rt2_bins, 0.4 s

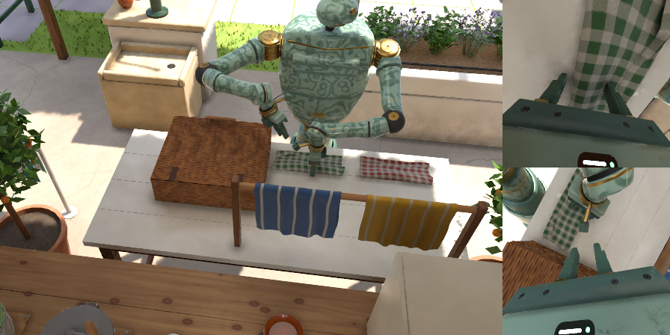R 424 -141 227, 0 43 -90, 71 64 30, 28. L 386 -4 15, -1 0 -100, -100 -1 1, 70. Base. Camera 1771 -70 1474, -67 -10 -73, -14 99 0

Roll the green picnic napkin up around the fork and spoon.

0 128 128 128 128 128 128 189 128 129 128 128 128 128 108 128 128 128
